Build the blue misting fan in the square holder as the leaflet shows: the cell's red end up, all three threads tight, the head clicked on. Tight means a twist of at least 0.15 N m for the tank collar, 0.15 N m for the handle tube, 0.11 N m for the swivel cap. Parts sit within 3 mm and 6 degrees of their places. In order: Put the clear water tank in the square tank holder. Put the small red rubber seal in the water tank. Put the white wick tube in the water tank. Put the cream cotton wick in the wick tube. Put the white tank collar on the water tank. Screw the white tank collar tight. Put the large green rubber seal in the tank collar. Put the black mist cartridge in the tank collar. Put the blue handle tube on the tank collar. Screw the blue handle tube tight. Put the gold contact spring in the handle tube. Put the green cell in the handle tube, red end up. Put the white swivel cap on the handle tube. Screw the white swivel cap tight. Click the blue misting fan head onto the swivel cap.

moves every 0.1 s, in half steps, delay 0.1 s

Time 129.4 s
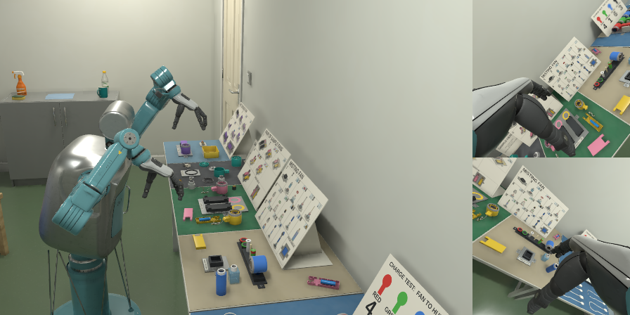C519 R447657602500600500600500501096t515488623i521606624m504606625e387656561 L460624697500600500400500499096t515512623i521394624m504394625e420609761

hold
R500496500 L500496500
R498488501e503492501 L497488499e507498497
R496476500e500482500 L496476500e513494494
R496466500e496470502 L496466500e510484493
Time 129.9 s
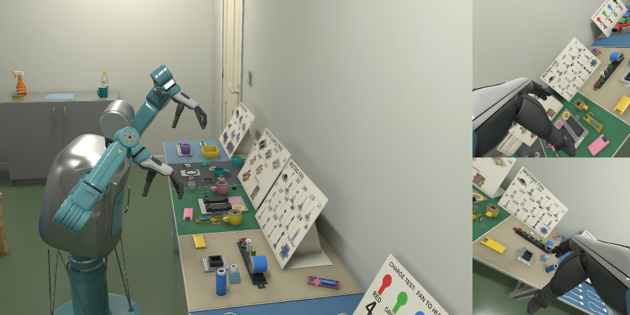C519 R447654602500600500600500501096t515488623i521606624m504606625e387654561 L459622697500600500400500500096t515512623i521394624m504394625e421608760

R497458499499500498500e496462502 L496458500499500498500e505476491
R500450500e502458504 L497450499e500472487
R500448500e507458506 L500448500e498470486
R500454500e502458504 L500454500e497468488
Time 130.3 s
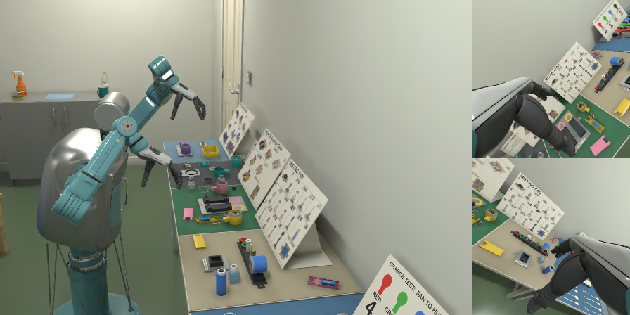C519 R446644602501600500600499501096t515488623i521606624m504606625e387646562 L459611697501600499400501500096t515512623i521394624m504394625e421602757

R500456500e497458504 L500456500e495466489
R498458501e496460502 L500458500e494468492
R500462500e496462502 L500462500e495468494
R500460500e497460504 L500462500e495466494
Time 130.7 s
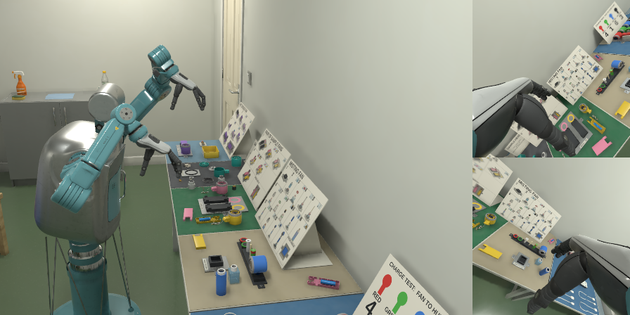C519 R446636602501600500600499501096t515488623i521606624m504606625e387639562 L458603697501600500400501499096t515512623i521394624m504394625e420597756

R500460500e497460504 L500460500e495466494
R500458500e497460504 L500458500e494466492
R502460499e497460504 L500460500e494466492
R502460499e497462504 L502462499e495468494
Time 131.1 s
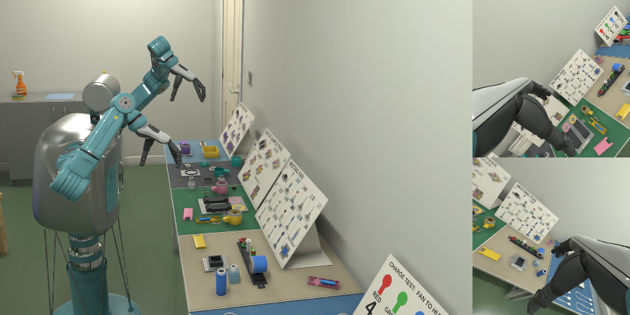C519 R446626602501600500600499501096t515488623i521606624m504606625e386629563 L458594697501600500400501500096t515512623i521394624m504394625e418588754

R501460502e499462503 L503460501e494466492
R501462502e499464503 L501462502e494468492
R500464500e502466504 L500464500e496470491
R500464500e499468503 L502466499e497470493
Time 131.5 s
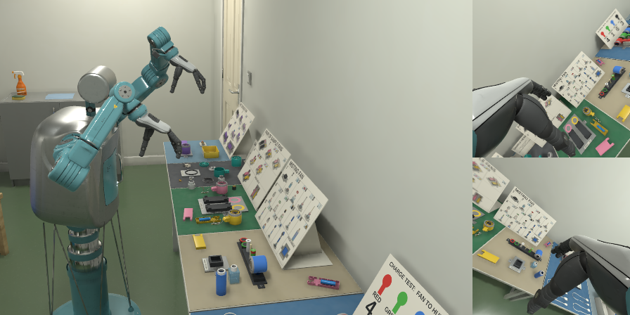C519 R446618602501600500600499501096t515488623i521606624m504606625e386621564 L459586697501600500400501499096t515512623i521394624m504394625e417582752

R500464500e499466503 L502464499e497468493
R500462500e502464504 L500462500e496468491
R502464499e502466504 L500462500e496468491
R502464499e502466504 L502464499e498470490
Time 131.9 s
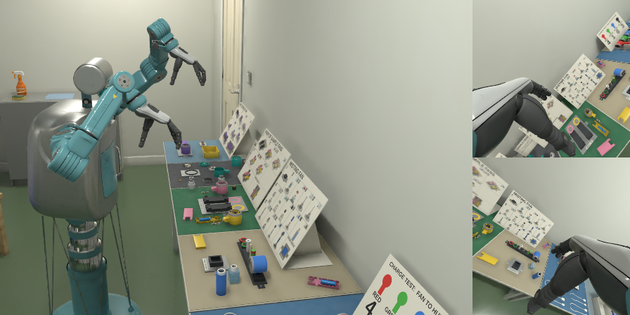C519 R446610602501600500600499501096t515488623i521606624m504606625e387614565 L459578697501600500400501499096t515512623i521394624m504394625e416575751

R503464501501500502500e504466505 L503464501e498470490
R503464501e505470506 L503466501501500502500e499474489
R502470499e502472504 L503472501e502474495
R502480499e498478501 L502480499e503478501
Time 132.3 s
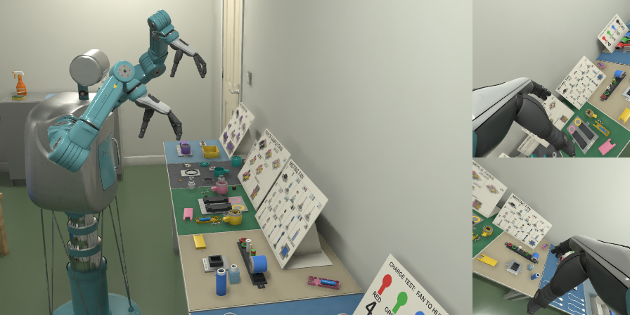C519 R447603602500600500600500501096t515488623i521606624m504606625e387607566 L459571697500600500400500499096t515512623i521394624m504394625e416570749

R500490500e501490502 L502490499e503488501
hold
R503500501
hold
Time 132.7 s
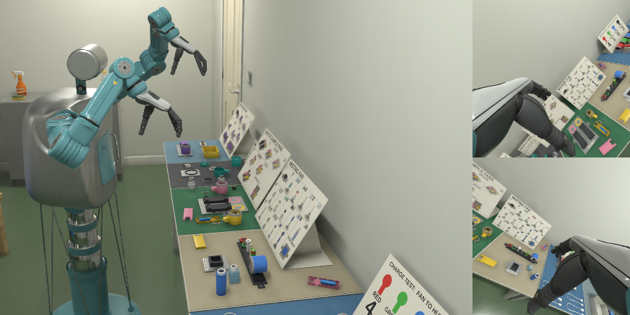C519 R447602602500600500600500501096t515488623i521606624m504606625e388606566 L460570697500600500400500499096t515512623i521394624m504394625e417568749

hold
hold
B500499500
B504495500
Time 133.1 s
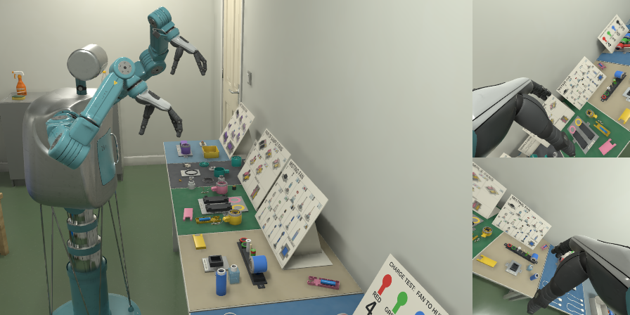C519 R447602602500600500600500501096t515488623i521606624m504606625e388606566 L460570697500600500400500500096t515512623i521394624m504394625e417568749

B510487500
B517478500
B522469500
B528462500
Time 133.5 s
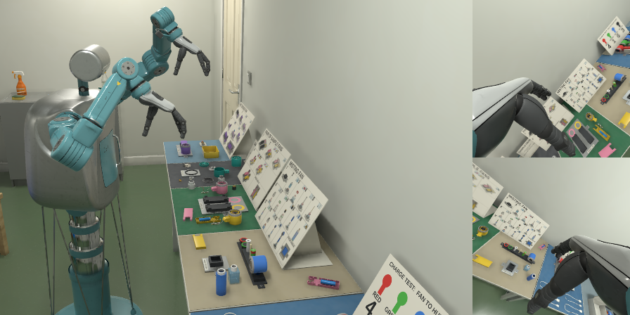C519 R454602594500600500600500501096t515488623i521606624m504606625e394606557 L466570688500600500400500500096t515512623i521394624m504394625e423568740

B532456501
B535451501
B538448501
B539447500
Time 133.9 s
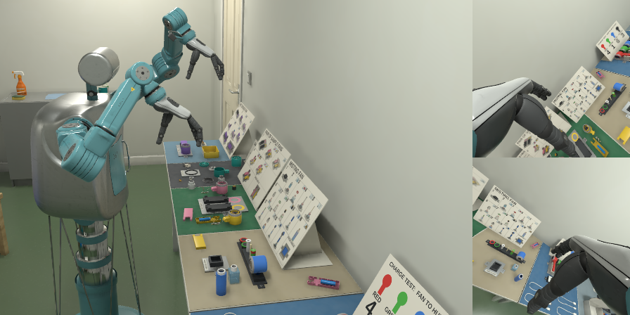C519 R467602576500600500600500501096t515488623i521606624m504606625e405606542 L479570671500600500400500499096t515512623i521394624m504394625e434568726

B539447500
B538448500
B535451501
B532456501
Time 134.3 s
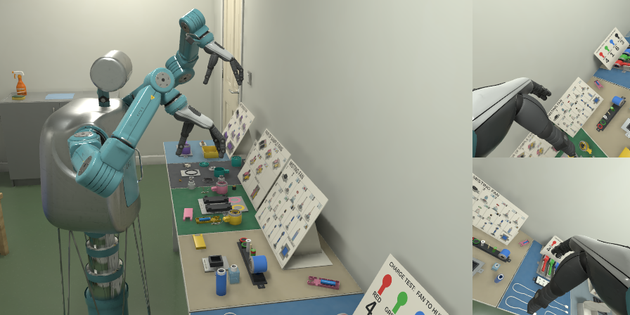C519 R486602550500600500600500501096t515488623i521606624m504606625e427606513 L499570644500600500400500499096t515512623i521394624m504394625e455568697

B528462500
B523469500
B517476500
L497498504 B511485500
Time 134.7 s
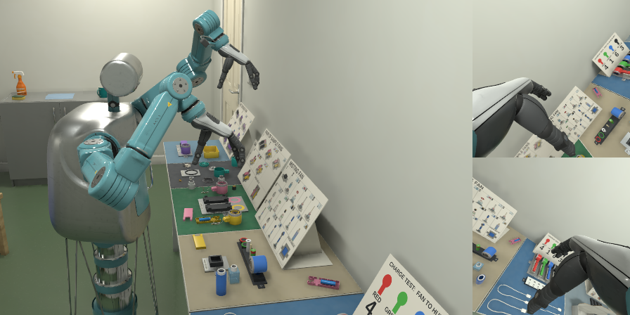C519 R497602535500600500600500501096t515488623i521606624m504606625e437606499 L509570630500600500400500499096t515512623i521394624m504394625e466568683

B505494500
hold
hold
hold
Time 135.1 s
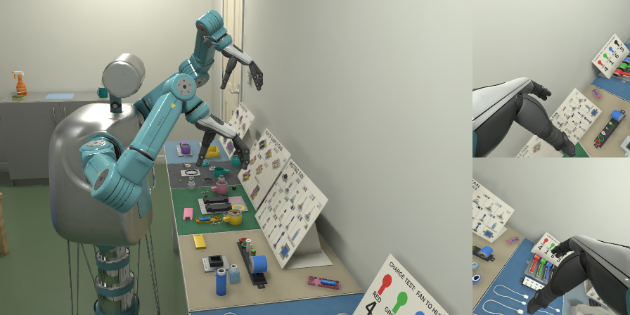C519 R498602535500600500600500501096t515488623i521606624m504606625e439606498 L510569630500600500400500499096t515512623i521394624m504394625e467568681

hold
hold
hold
hold
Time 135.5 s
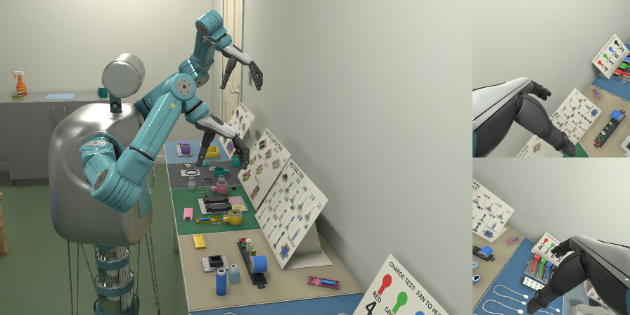C519 R498602534500600500600500501096t515488623i521606624m504606625e439606498 L510570629500600500400500499096t515512623i521394624m504394625e467568681

hold
hold
R502496504500496500500t500505501i500495501m500495500
R501496511500492500500t500510501i500490501m500489500e501496502
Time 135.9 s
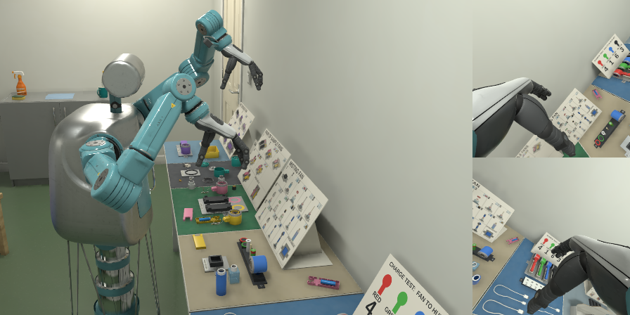C519 R498602535500600500600500502096t515489623i521605625m504606625e439606498 L510570629500600500400500499096t515512623i521394624m504394625e467568681

R503516521500484500500t500510501i500488501m500488500e489498496
R505542531500474500500t500512500i500488500m500488500e482510491
R506570541500462500500t500512500i500489500m500488500e478526490
R509588549500454500500t500512500i500489500m500488500e477532489
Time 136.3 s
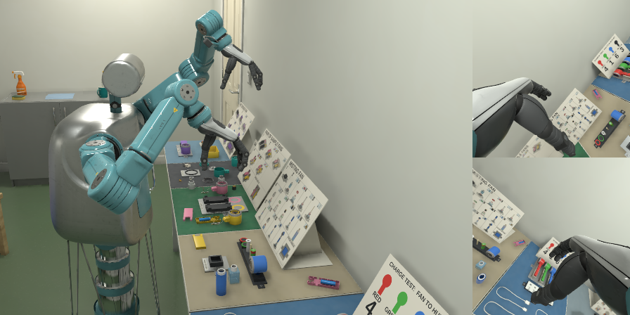C519 R499610541500600500598500520072t515503624i521589626m504590625e436608497 L510570629500600500400500499096t515512623i521394624m504394625e467568681

R510596550500452500500t500506500i500497500m500498500e477534489
R508600551502450499500t501520498i500488499m500494499
R508602549502450499500t500503500i500497500m500497500
R508602549500450500500t501514499i500490499m500493499
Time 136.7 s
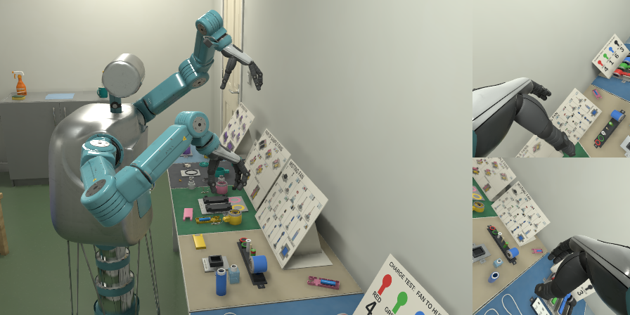C519 R501631551500600500584500553047t516519624i521578625m504583625e433614495 L510570629500600500400500499096t515512623i521394624m504394625e467568681

R508600549500448500500t499494500i500503500m500499500
R508600551501448502500t500495500
R509600549501450502500
R509602549502450499500
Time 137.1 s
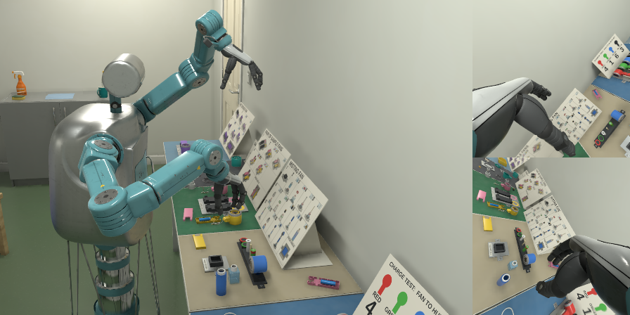C519 R503652562499600500559501581052t515514624i521581625m504581625e438622497 L510570629500600500400500499096t515512623i521394624m504394625e467568681

R508600549502450499500
R508600549500450500500
R508600549500450500500
R509602549499450498500e545548545
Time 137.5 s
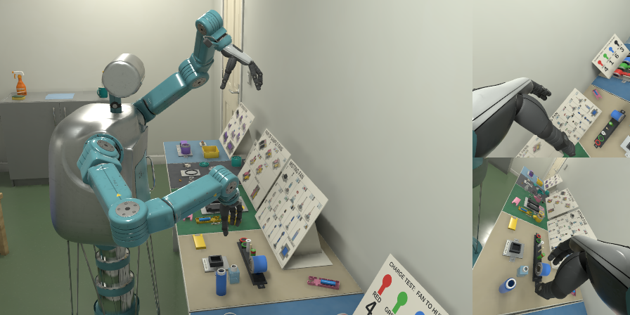C519 R504673572499600500526500596053t515513624i521581625m504581625e446633504 L510570629500600500400500499096t515512623i521394624m504394625e467568681

R509602547499450498500
R508600545500450500500
R506594541500452500500
R504584533499458498500
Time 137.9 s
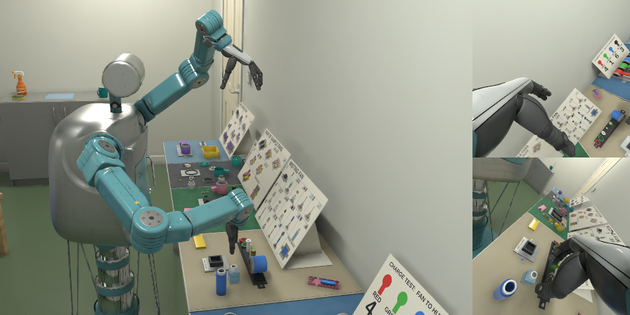C519 R506694582499600500490500600054t515513624i521581625m504581625e455643516 L510570629500600500400500499096t515512623i521394624m504394625e467568681

R503562521499470498500
R502540510499482498500
R502518504499492498500
hold
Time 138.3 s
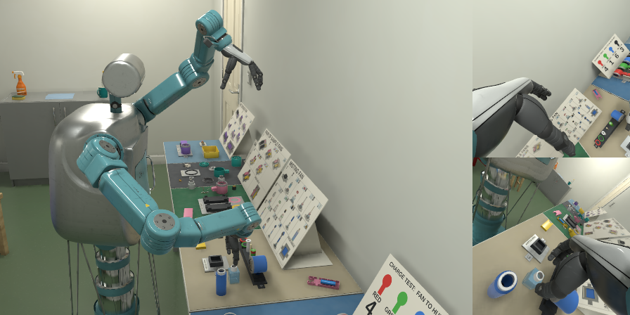C519 R507704585500600500475500597054t515513624i521581625m504581625e459648522 L510570629500600500400500499096t515512623i521394624m504394625e467568681

R500500500500500500500
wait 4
R503508501
R504518503500502500500
R504534503
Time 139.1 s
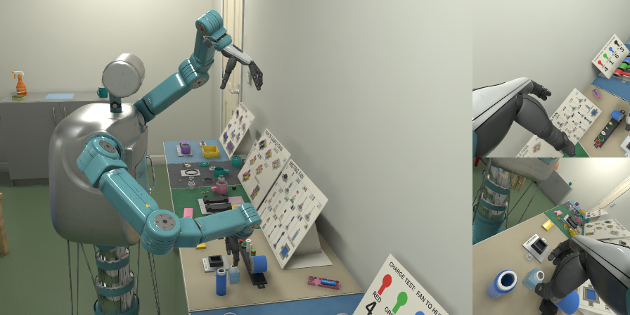C519 R507705585500600500475500597054t515513624i521581625m504581625e459648523 L510570629500600500400500499096t515512623i521394624m504394625e467568681

R502548504500502500500
R502556504
R501554502
R500542500
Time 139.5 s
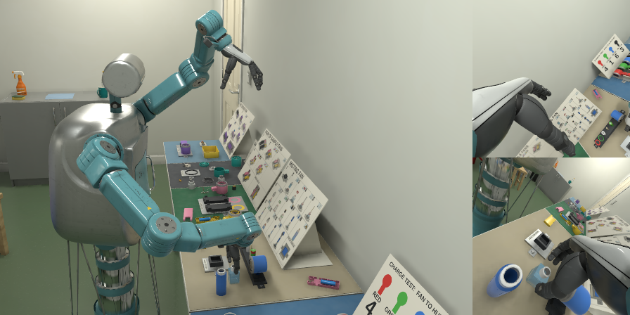C519 R507715586500600500476500597054t515513624i521581625m504581625e458653527 L510570629500600500400500499096t515512623i521394624m504394625e467568681

R499526498
R500512500e503498501
hold
hold
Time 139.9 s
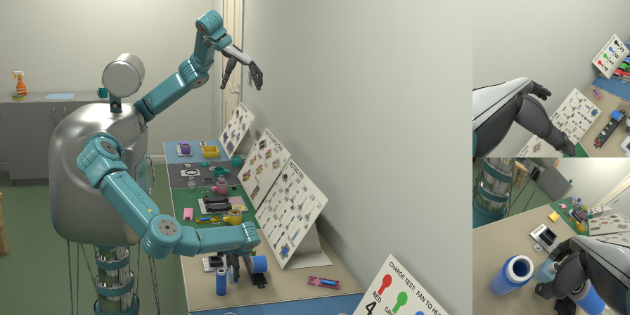C519 R507720586500600500476500597054t515513624i521581625m504581625e459653528 L510570629500600500400500499096t515512623i521394624m504394625e467568681

hold
Rt500503500i500497500m500498500
Rt500509500i500492500m500492500
Rt500512500i500488500m500489500
Rt500511500i500488500m500489500
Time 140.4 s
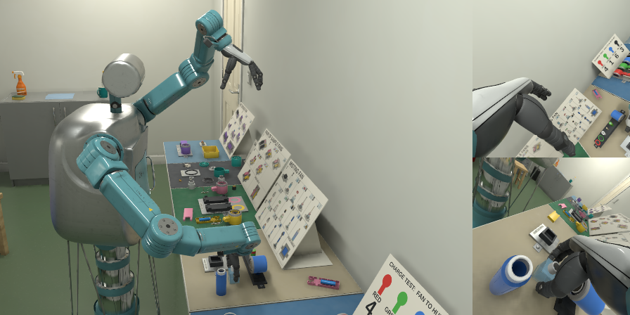C519 R507720586500600500476500597040t515519624i521574625m504575625e459653528 L510570629500600500400500499096t515512623i521394624m504394625e467568681

Rt500510500i500489500m500489500
Rt500506500i500496500m500490500
Rt500506499i500496499m500500499
Rt501515496i499492497m500499498
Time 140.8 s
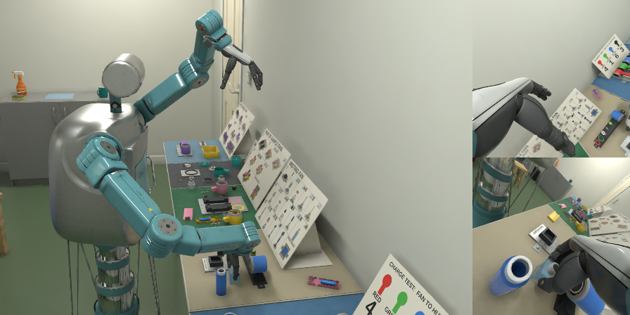C519 R507719586500600500476500597030t516523625i521568626m504568626e459653528 L510570629500600500400500499096t515512623i521394624m504394625e467568681

Rt502523493i499487496m500496497
Rt502521493
Rt502522493i500483495m500491497
hold
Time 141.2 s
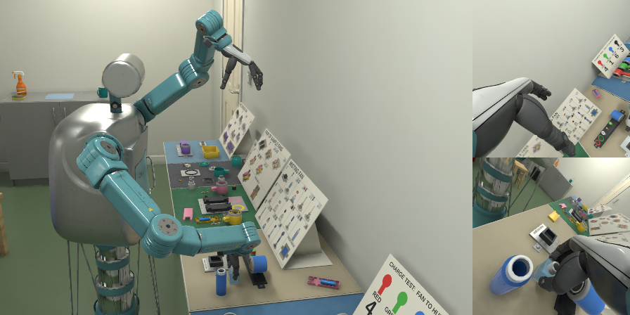C519 R507720586500600500476500597029t516526624i521569625m504570625e459653527 L510570629500600500400500499096t515512623i521394624m504394625e467568681

Rm501491498
hold
hold
R500488500
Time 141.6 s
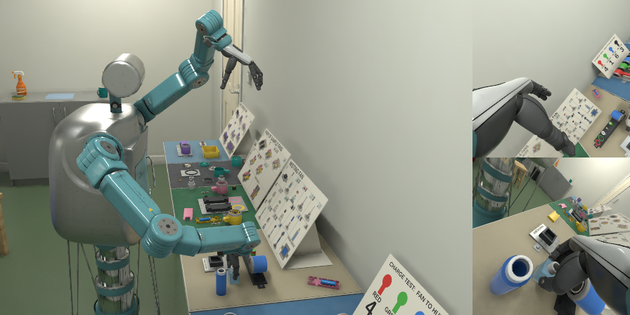C519 R507720586500600500476500597028t516525624i522568625m505569625e459653528 L510570629500600500400500499096t515512623i521394624m504394625e467568681

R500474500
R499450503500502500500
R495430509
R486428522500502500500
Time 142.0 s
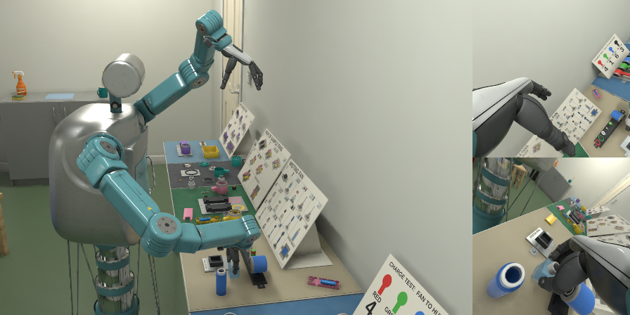C519 R507710587500600500477500597028t516525624i522568625m505569625e459650524 L510570629500600500400500499096t515512623i521394624m504394625e467568681

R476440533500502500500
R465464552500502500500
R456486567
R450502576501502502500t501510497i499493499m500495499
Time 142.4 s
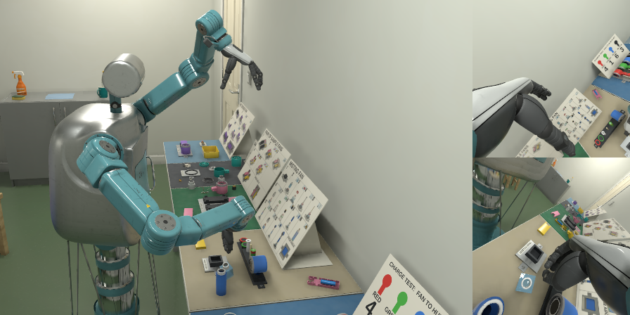C519 R500702597500600499478501598000t517543619i521554621m505561623e459649524 L510570629500600500400500499096t515512623i521394624m504394625e467568681

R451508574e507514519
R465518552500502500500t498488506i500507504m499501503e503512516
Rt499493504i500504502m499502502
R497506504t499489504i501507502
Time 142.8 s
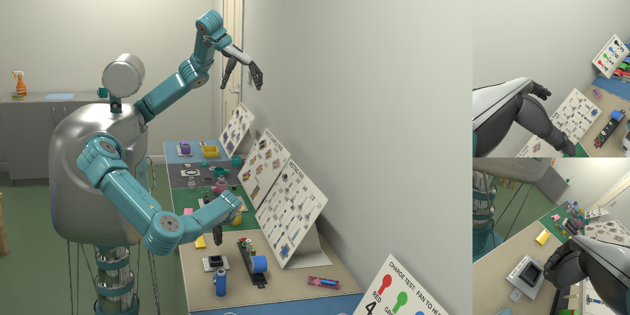C519 R493704608500600499480501598007t516538623i520558625m504561625e460651527 L510569629500600500400500499096t515512623i521394624m504394625e467568681

Ri501503501
R500498500t500493501i501505501m500503501
R500494500500496500500t500490500i500509500m500509500
R501488497500488500500t500486500i500514500m500514500
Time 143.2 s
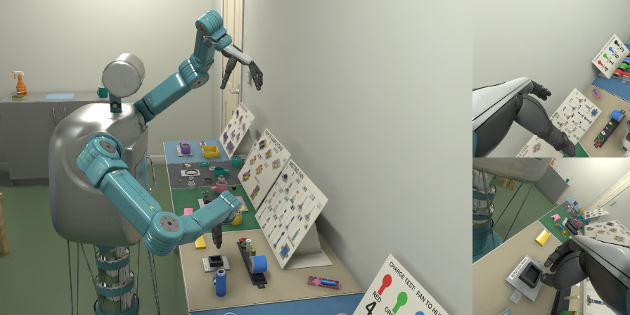C519 R493704608500600500479500598019t515530624i521564625m504564625e460651527 L510570629500600500400500499096t515512623i521394624m504394625e467568681

R502480495500480500500t500484500i500515500m500515500
R503474488500474500500i500511500
R504482476500468500500
R505492464500464500500
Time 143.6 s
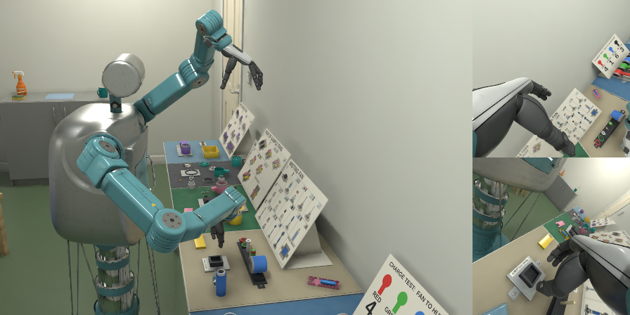C519 R493699605500600500462500592049t515515624i521579625m504578625e462649528 L510570629500600500400500499096t515512623i521394624m504394625e467568681

R506502460501462502500
R507506459501462502500
R507508459498464501500
R506510460498464501500
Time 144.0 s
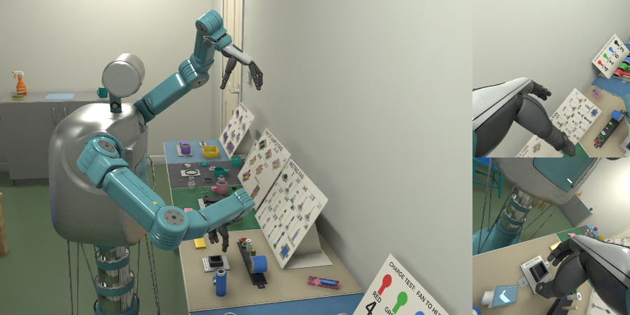C519 R495700596500600500438500579050t515514624i521579625m504579625e464647529 L510570629500600500400500499096t515512623i521394624m504394625e467568681

R506512460500462500500
R506512462500462500500
R507514464498464501500
R505520469498464501500
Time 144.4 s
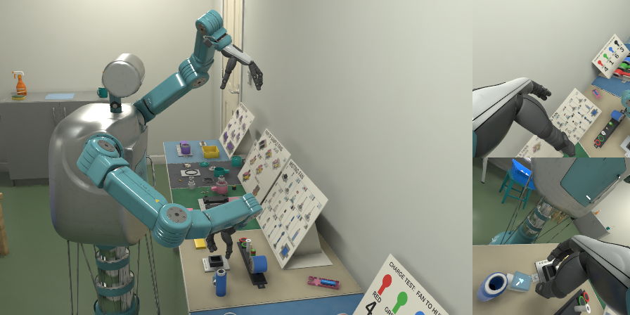C519 R496703588500600500419499559050t515514624i521579625m504579625e466647531 L510570629500600500400500499096t515512623i521394624m504394625e467568681

R502526477500466500500
R502526486499472498500
R501520493499482498500
R501512497500488500500
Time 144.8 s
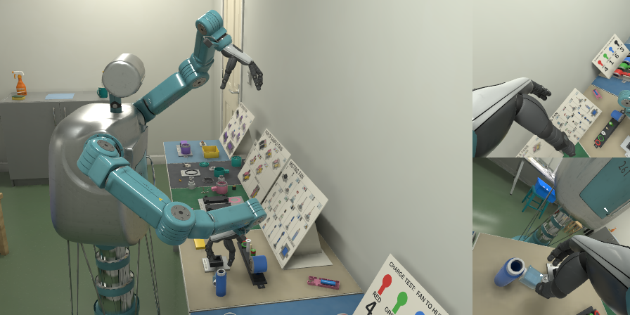C519 R496708584500600500409500541050t515514624i521579625m504579625e467647535 L510570629500600500400500499096t515512623i521394624m504394625e467568681

R500508500
hold
hold
hold
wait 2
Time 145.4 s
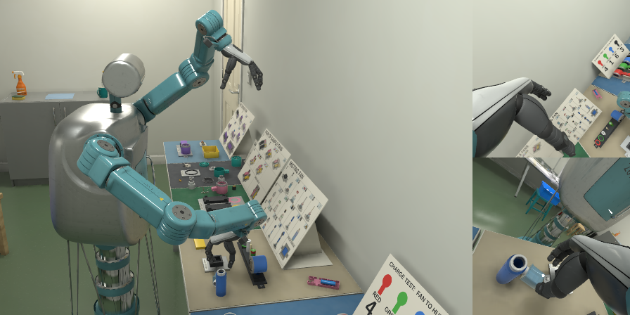C519 R496709584500600500408500539050t515514624i521579625m504579625e467648536 L510570629500600500400500499096t515512623i521394624m504394625e467568681

hold
R499508498500498500500
R498520496497496499500
R496534495497494499500
R496542495500494500500
R499544498e501508513
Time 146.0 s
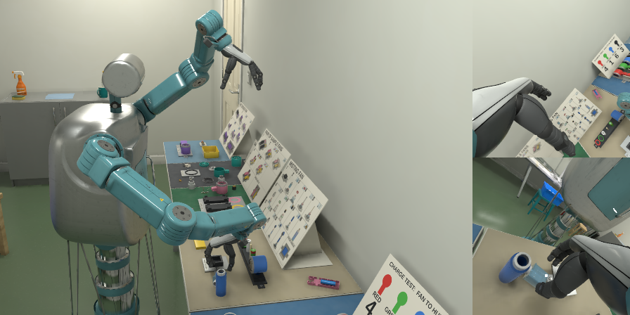C519 R496714584500600499407500536050t515514624i521579625m504579625e467650537 L510570629500600500400500499096t515512623i521394624m504394625e467568681

R500538500e501506513
R502530499
R500524500
hold
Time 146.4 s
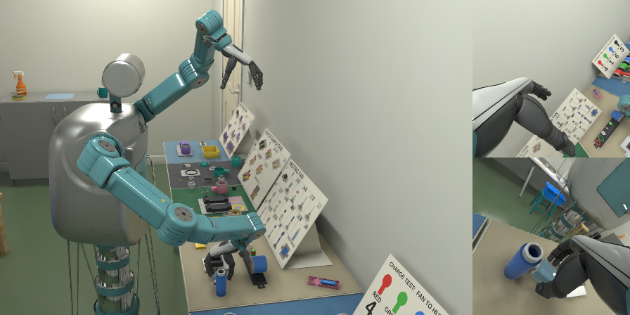C519 R496721583500600500407500535050t515514624i521579625m504579625e467651540 L510570629500600500400500499096t515512623i521394624m504394625e467568681

R500504500
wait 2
Rt500506500i500494500m500494500
Rt500512500i500489500m500489500
Rt500513500i500488500m500488500
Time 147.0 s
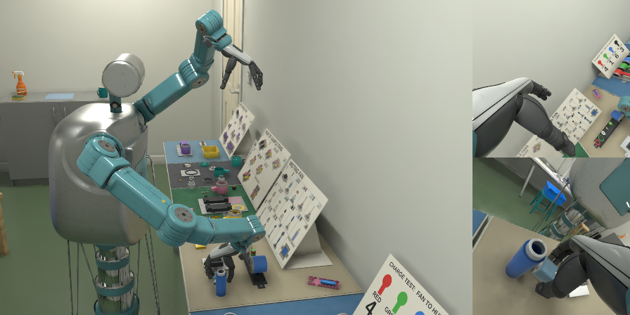C519 R496722583500600500407500535045t515516624i521577625m504576625e467652540 L510570629500600500400500499096t515512623i521394624m504394625e467568681

Rt500511500i500488500m500488500
Rt500503500i500498500m500499500
Rt500507498i500496498m500498498
Rt501517495i499491497m501496497
